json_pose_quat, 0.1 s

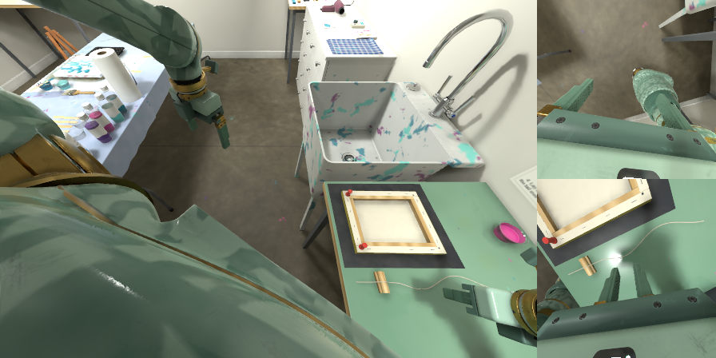R 350 -297 101, 17 7 -98, 39 -92 0, 25. L 326 378 226, 0 0 -100, 0 -100 0, 110. Base. Head 35 57. Camera 117 40 561, 45 31 -84, 57 -82 0
{"right": {"position": [0.350, -0.297, 0.101], "rotation": [0.017, -0.975, -0.200, -0.093], "gripper": 0.025}, "left": {"position": [0.326, 0.378, 0.226], "rotation": [0.000, -1.000, 0.000, -0.002], "gripper": 0.110}, "base": [0.000, 0.000, 0.000], "head": [0.603, 0.990]}

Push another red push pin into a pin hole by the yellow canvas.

{"right": {"position": [0.343, -0.350, 0.109], "rotation": [0.009, -0.987, -0.132, -0.090]}, "left": {"rotation": [0.001, -1.000, 0.000, -0.001]}}
